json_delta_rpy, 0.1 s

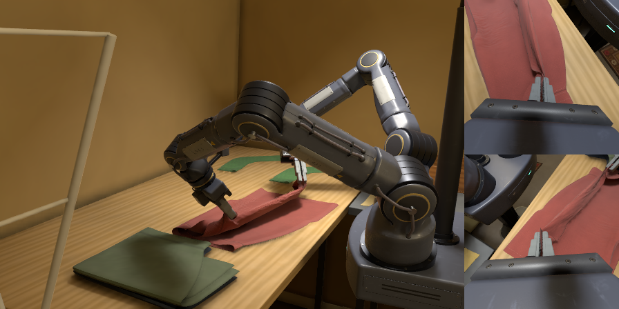R 367 -228 90, -34 66 -68, 89 45 -1, 4. L 480 93 68, -37 -49 -79, -79 61 0, 4. Base. Camera 50 1183 507, 36 -91 -23, -93 -37 3

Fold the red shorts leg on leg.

{"right": {"position": {"x": -6.9, "y": 0.7, "z": -5.3}, "rotation": {"roll": -0.2, "pitch": -0.1, "yaw": -1.0}, "grip": 0.00}, "left": {"position": {"x": -4.0, "y": -0.4, "z": -3.4}, "rotation": {"roll": 0.3, "pitch": -0.2, "yaw": 1.0}, "grip": 0.00}}
